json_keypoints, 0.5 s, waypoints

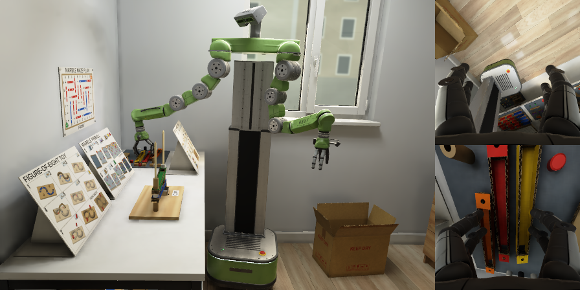R -15 -692 810, -3 17 -99, 18 -97 -17, 80, tips 18 -48 147, 18 48 147, -18 48 147, -18 -48 146. L 245 397 887, 0 0 -100, 91 -41 0, 126, tips 18 74 147, 18 -74 147, -18 -74 147, -18 74 147. Base. Camera 1979 43 1350, -97 -12 -22, -13 99 4
{"right": {"points": [-11.3, -711.7, 928.7, -24.0, -643.2, 818.9, -6.1, -740.0, 801.9], "thumb": [18.2, -48.2, 146.5], "index": [18.4, 47.6, 146.8], "middle": [-18.4, 48.1, 146.5], "ring": [-18.4, -48.1, 146.5]}, "left": {"points": [245.1, 396.5, 1006.8, 311.9, 367.1, 886.8, 178.4, 426.3, 886.9], "thumb": [18.4, 74.0, 146.6], "index": [18.4, -74.1, 146.5], "middle": [-18.4, -74.1, 146.5], "ring": [-18.4, 74.1, 146.5]}, "base": [0.0, 0.0, 0.000]}

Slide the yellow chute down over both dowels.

{"right": {"points": [-11.2, -712.7, 935.8, -22.7, -650.0, 825.2, -7.1, -734.4, 810.1], "thumb": [18.2, -39.2, 146.5], "index": [18.4, 39.6, 146.8], "middle": [-18.4, 39.6, 146.5], "ring": [-18.4, -39.6, 146.5]}, "left": {"points": [245.0, 396.2, 1007.0, 311.9, 366.6, 887.0, 178.3, 425.9, 887.0]}, "base": [-0.2, 0.2, 0.000]}
